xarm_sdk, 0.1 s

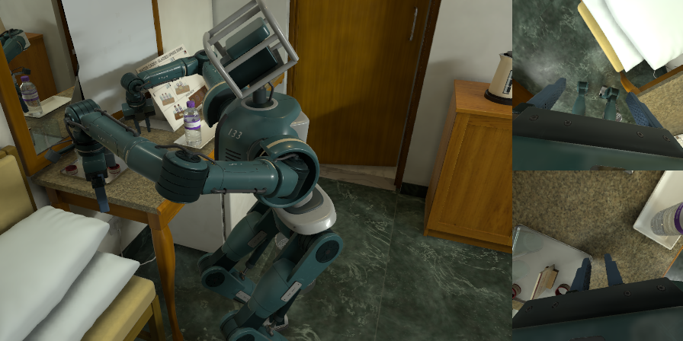R 308 -497 873, -9 -24 -97, -99 7 7, 25. L 474 81 993, 0 0 -100, 0 -100 0, 110. Base. Camera 423 1006 1580, -30 -80 -53, -93 36 0
right.set_servo_cartesian([308.2, -497.0, 873.4, 175.7, -13.9, -93.0])
right.set_gripper_position(197)
left.set_servo_cartesian([474.0, 81.3, 992.8, -180.0, 0.0, 0.0])
left.set_gripper_position(850)
base.move(0.0, 0.0, 0.0)

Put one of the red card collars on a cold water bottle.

right.set_servo_cartesian([324.0, -486.5, 886.5, 173.7, -10.9, -96.1])
right.set_gripper_position(421)
